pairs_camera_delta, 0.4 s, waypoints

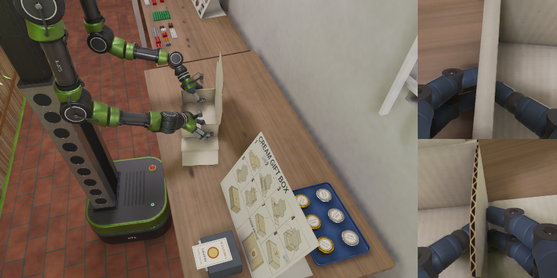R 0 -27 1408, 75 41 51, 3 75 -66, 0, tips 0 -10 144, 12 6 147, -12 5 145. L -27 -207 1570, 58 50 64, 3 77 -64, 4, tips 0 9 141, 12 -11 146, -12 -12 143. Base. Camera 1052, -4 -67 -74

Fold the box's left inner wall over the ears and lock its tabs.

R: position x=-3 y=+6 z=+7 rotation rx=+0.1 ry=-0.3 rz=+0.1 thumb thumb_x=+0 thumb_y=+12 thumb_z=-5 index index_x=+0 index_y=-11 index_z=-6 middle middle_x=+0 middle_y=-9 middle_z=-3 | L: position x=+0 y=-3 z=-1 rotation rx=-15.0 ry=+0.8 rz=+0.2 grip=-4 thumb thumb_x=+0 thumb_y=-11 thumb_z=-5 index index_x=+0 index_y=+24 index_z=-11 middle middle_x=+0 middle_y=+12 middle_z=-5 | base forward=+0 left=+0 turn_left=+0.0
